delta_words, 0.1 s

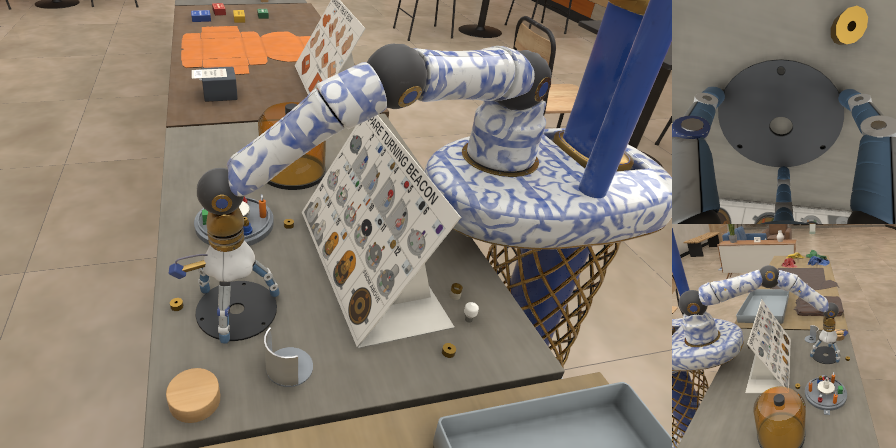R -165 705 679, 0 100 0, 5 0 100, 140, tips 0 -80 147, 65 37 147, -70 40 147. Base. Camera 722, 2 60 80, 100 -4 0

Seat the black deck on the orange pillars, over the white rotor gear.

R right 1 up 1 close 15t500506502i493496502m508496503 B500500500
